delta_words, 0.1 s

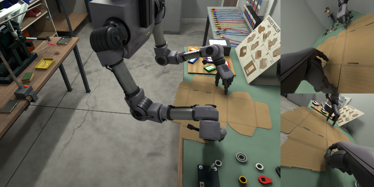R 282 812 551, 1 100 0, 64 -1 77, 0, tips 33 78 95, 26 110 121, 5 40 64, -11 37 59, -27 36 54. L 440 798 901, 6 99 -14, -35 15 93, 54, tips 13 0 125, 25 -96 126, 5 -43 74, -11 -40 66, -27 -38 59. Base. Camera 1660, -4 67 74, 100 5 0

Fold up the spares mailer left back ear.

R left 6 down 1 away 5 tipaway 0t500500500i500503496m500500500r500500500l500500501 L left 27 down 5 away 9 tipnear 1 open 3t506503500i500499500m500500499r500501500l500500500 B500500500
